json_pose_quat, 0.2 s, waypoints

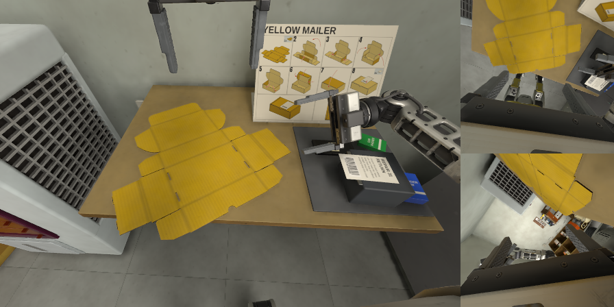R 436 -221 145, -3 98 -19, -59 -17 -79, 110. L 403 -14 326, 0 0 -100, 0 -100 0, 110. Base. Head -6 50. Camera 117 -8 451, 64 -7 -77, -11 -99 0
{"right": {"position": [0.436, -0.221, 0.145], "rotation": [0.602, -0.735, 0.232, 0.210], "gripper": 0.110}, "left": {"position": [0.403, -0.014, 0.326], "rotation": [0.000, -1.000, 0.000, 0.000], "gripper": 0.110}, "base": [0.000, 0.000, 0.000], "head": [-0.106, 0.873]}

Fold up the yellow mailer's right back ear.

{"right": {"position": [0.452, -0.173, 0.117], "rotation": [0.553, -0.789, 0.172, 0.207]}, "head": [-0.107, 0.872]}
